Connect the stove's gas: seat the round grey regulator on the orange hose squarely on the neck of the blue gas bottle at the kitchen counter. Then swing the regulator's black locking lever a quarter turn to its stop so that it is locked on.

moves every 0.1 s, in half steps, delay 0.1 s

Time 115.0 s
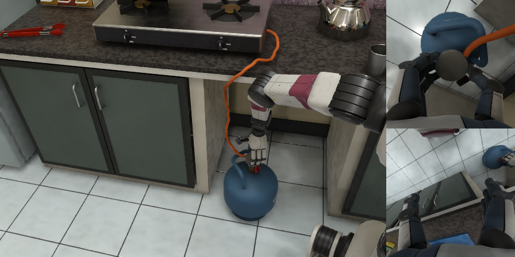C542 R659650447500600500419500558126t500425645i523574647m500574647r477574647e723577402 L550798530491600496480502598057t500539644i523472647m500465646r477475646e549674487

Lr500517495
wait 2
Lt500476495i500513497m500513498r500514496
L500498500t500482497i500510498m500510499r500511497
Lt500486498i500508498m500508499r500509498
Lt500488499i500506499m500507499r500507498
Lt500490499i500505499m500505499r500506499
L499500502500500500500t500491499i500504499
Lt500492499m500504499r500505499
Lt500493499i500504499
L500502500t500495499i500503499m500503499r500504499
Lt500498500i500501500m500501500r500502500
Lt500501500i500499500m500499500r500499500
Lt500502500i500498500m500498500r500498500
Lt500504500i500497500m500497500r500497500
Lt500505500i500496500m500496500r500496500
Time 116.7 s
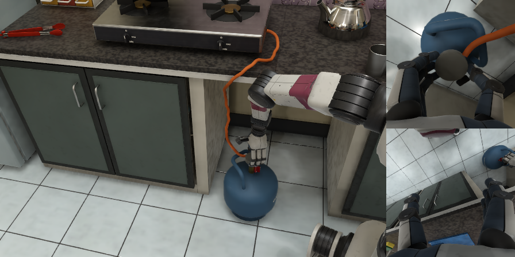C542 R659651447500600500419500558126t500425645i523574647m500574647r477574647e723577402 L550798530491600497480501598063t500542645i523468647m500462647r477472647e550674487

Lt500511500i500482499m500490500r500479500
Lt500507500i500484500m500492500
L500500500t500504500i500489500r500485500
Lt500499500r500495499
Lt500499500
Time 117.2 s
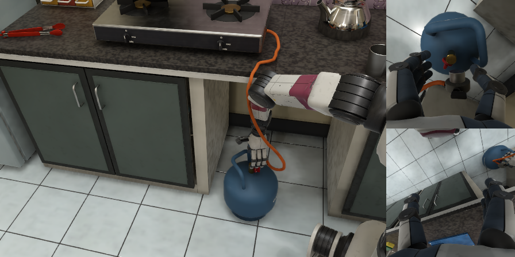C542 R659651447500600500419500558126t500425645i523574647m500574647r477574647e723577402 L550798530491600497480501598079t500550645i523453647m500453647r477453647e550674487

hold
hold
hold
hold
hold
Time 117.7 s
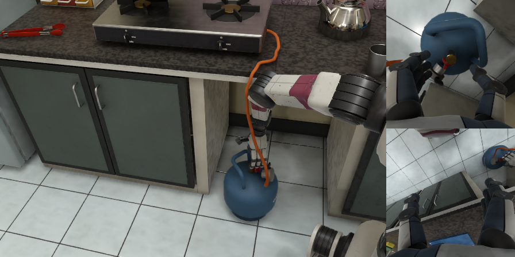C542 R659651447500600500419500558126t500425645i523574647m500574647r477574647e723577402 L550798530491600497480501598078t500549645i523453647m500453647r477453646e550675487

hold
hold
hold
hold
hold
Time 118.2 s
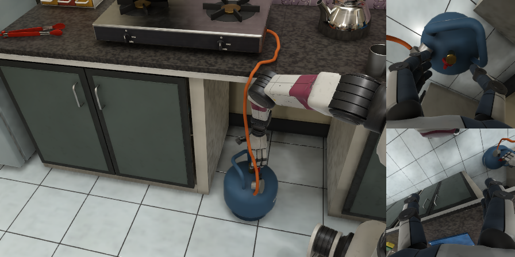C542 R659651447500600500419500558126t500425645i523574647m500574647r477574647e723577402 L550798530491600497480501598078t500549645i523453647m500453647r477453646e550675487

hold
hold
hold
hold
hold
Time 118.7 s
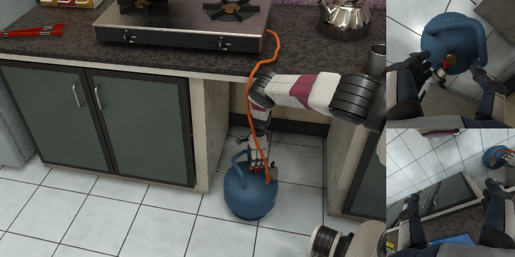C542 R659651447500600500419500558126t500425645i523574647m500574647r477574647e723577402 L550798530491600497480501598078t500549645i523453647m500453647r477453646e550675487

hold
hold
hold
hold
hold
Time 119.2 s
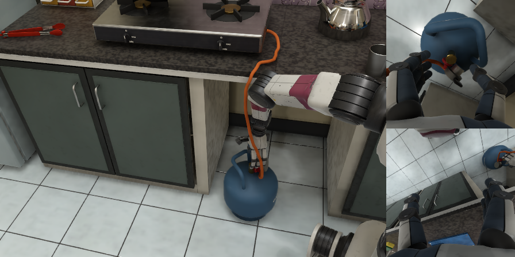C542 R659651447500600500419500558126t500425645i523574647m500574647r477574647e723577402 L550798530491600497480501598078t500549645i523453647m500453647r477453646e550675487

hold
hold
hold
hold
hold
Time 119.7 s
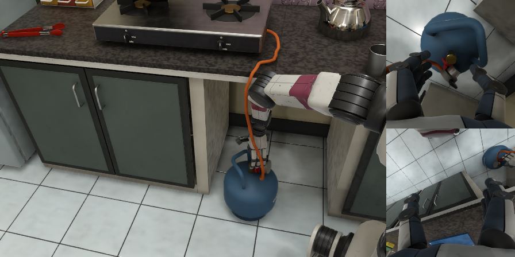C542 R659651447500600500419500558126t500425645i523574647m500574647r477574647e723577402 L550798530491600497480501598078t500549645i523453647m500453647r477453646e550675487

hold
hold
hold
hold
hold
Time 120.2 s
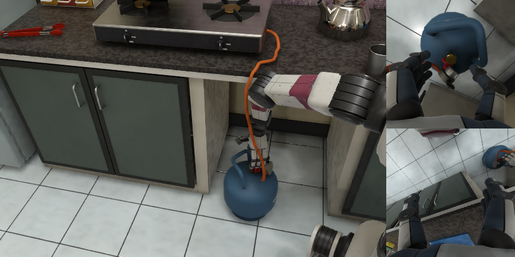C542 R659651447500600500419500558126t500425645i523574647m500574647r477574647e723577402 L550798530491600497480501598078t500549645i523453647m500453647r477453646e550675487

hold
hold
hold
L506500501502496501500t500498500i500501499m500502500r500502500
L511502504504490500500t500495500i500504499m500505500r500506500
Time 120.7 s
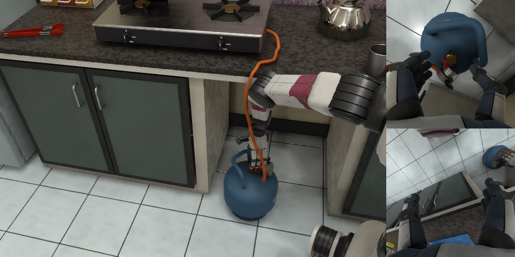C542 R659651447500600500419500558126t500425645i523574647m500574647r477574647e723577402 L550798530491599497480501598078t500549645i523453647m500453647r477453646e550675487

L518504508507482499500i500504500
L526506510508476498500t500496500i500505500m500505500r500505500
L531506510510470499500t500497500i500505500m500504500r500503500
L530506512511468497500t500499500i500501500m500501500r500501500e508506502
L530506512511468497500t500493500i500503500m500503500r500504500e506506501
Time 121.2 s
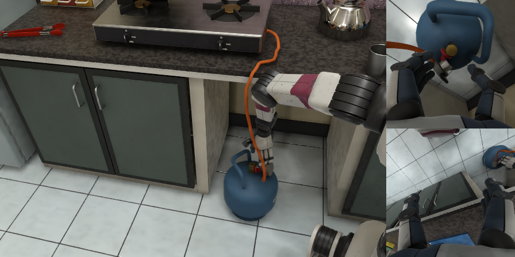C542 R659651447500600500419500558126t500425645i523574647m500574647r477574647e723577402 L556799532491600502460495591067t500544645i523459646m500459647r477459646e552675488

L528506511511468497500t500497500i500501500m500501500r500501500
L528506511512468495500t500495500i500503500m500503500r500503500
R500500500 L525504512510470494500t500499500i500501500m500501500r500499500
L524504511508470493500t500501500m500500499
L520504509508468493500t500501500m500499500r500499500
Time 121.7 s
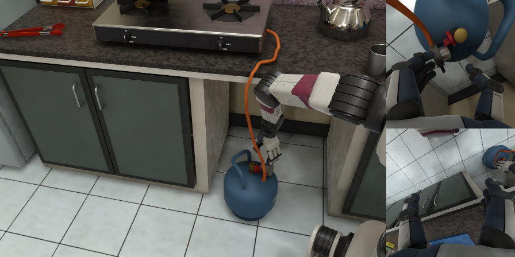C542 R659651447500600500419500558126t500425645i523574647m500574647r477574647e723578402 L564801535494599510435489575061t500540645i523461646m500461647r477461646e555675489

L520504509510468494500
L520504509509468491500
L518502510509470491500
L514502508508472490500
L511502506506480494500
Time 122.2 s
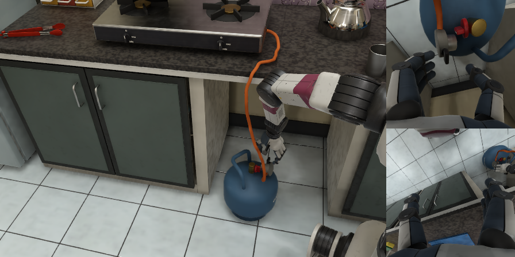C542 R659651447500600500419500558126t500425645i523574647m500574647r477574647e723578402 L569802538497599517415489552063t500541645i523461646m500460647r477461646e557676490

L505502503504486497500
L504500502
L502500501501498498500
hold
hold
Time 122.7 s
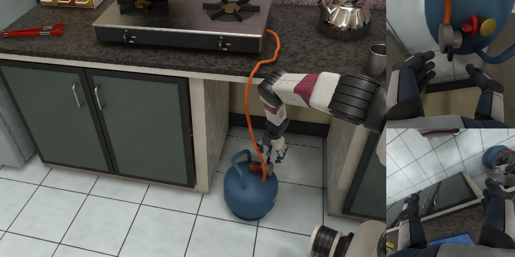C542 R659651447500600500419500558126t500425645i523574647m500574647r477574647e723578402 L570802539499598519411490544063t500541645i523461646m500460647r477461646e558676490

L497506496
L495514493
L492528486
L490538481
L491538484501500498500
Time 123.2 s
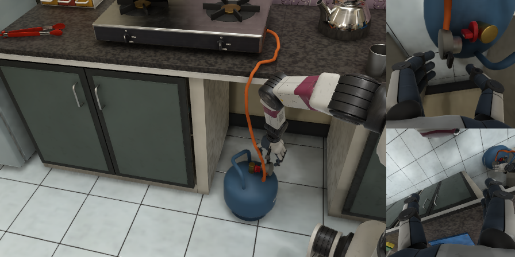C542 R659651447500600500419500558126t500425645i523574647m500574647r477574647e723578402 L569806537499598519411490544063t500541645i523461646m500460647r477461646e559678489

L492534486
L492530489
L494528490
L495522493
L497518494
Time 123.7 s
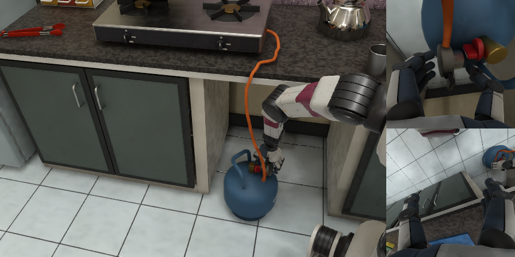C542 R659651447500600500419500558126t500425645i523574647m500574647r477574647e723578402 L567815533499598519411491544063t500541645i523461646m500460647r477461646e562689483

hold
hold
hold
hold
L500502500
Lt500496500i500504500m500504500r500504500
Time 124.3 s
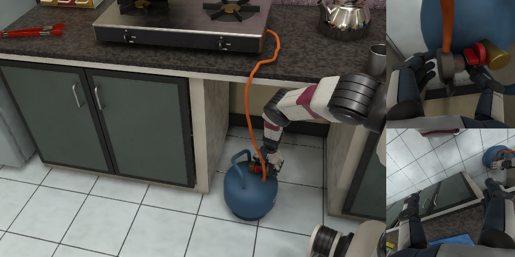C542 R659651447500600500419500558126t500425645i523574647m500574647r477574647e723578402 L566816533499598519411491544063t500541645i523461646m500460647r477461646e563690482

Lt500495500i500505500m500505500r500505500
Li500505500m500505500
Lt500495500i500505500m500505500r500505500
Lt500495500i500505500m500505500r500505500
Lt500495500i500505500m500505500r500505500
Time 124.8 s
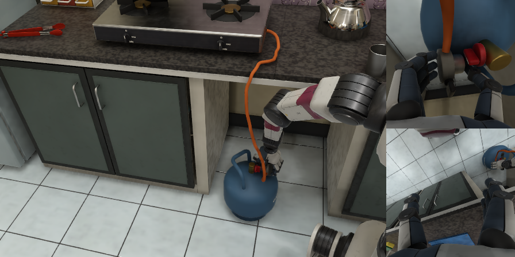C542 R659651447500600500419500558126t500425645i523574647m500574647r477574647e723578402 L566817533499598519411491544052t500536645i523466647m500466647r477466646e563690482

Lt500495500i500505500m500505500r500505500
Lt500495500i500505500m500505500r500505500
Lt500499500i500501500m500501500r500500501
Lt500489497i500505499m500505499r500505499
Lt500478493i500511497m500511497r500511497
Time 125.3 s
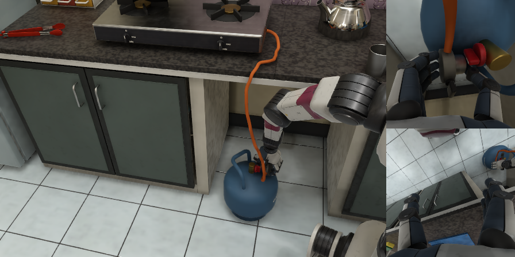C542 R659651447500600500419500558126t500425645i523574647m500574647r477574647e723578402 L566816533499598519411491544046t500533645i523470647m500469647r477469647e563690482

Lt500470489i500516496m500515496r500516496
Lt500472490m500515496r500515496
Li500517496m500517496r500516496
hold
hold
L504490500
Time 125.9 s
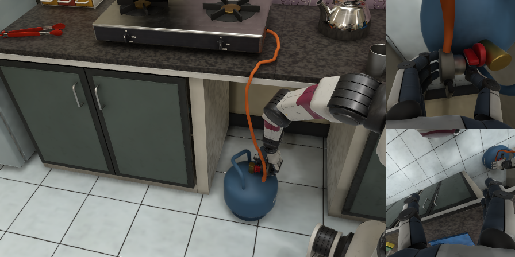C542 R659651447500600500419500558126t500425645i523574647m500574647r477574647e723578402 L566817533499598519411491544042t500530644i523471647m500470646r477470647e563690482

L509480496
L516464493501498498500e480446532
L519452486501496498500e477432538
L520442481501494498500e470428534
L516438475499492497500
